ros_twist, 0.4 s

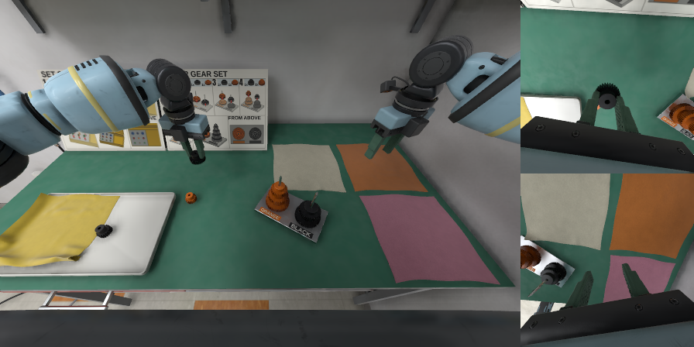R 544 -318 1002, 0 0 -100, 35 -94 0, 53. L 588 198 955, 0 0 -100, -17 -98 0, 28. Base. Head 0 49. Camera 191 0 1310, 66 0 -75, 0 -100 0

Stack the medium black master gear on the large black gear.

right_twist: {linear: {x: 0.000, y: 0.000, z: 0.000}, angular: {x: 0.00, y: 0.00, z: 0.00}}
right_gripper: {position: 0.053}
left_twist: {linear: {x: -0.079, y: -0.176, z: 0.056}, angular: {x: 0.00, y: 0.00, z: 0.00}}
left_gripper: {position: 0.000}
cmd_vel: {linear: {x: 0.000, y: 0.000}, angular: {z: 0.000}}
head: {pan: 0.00, tilt: 0.00}
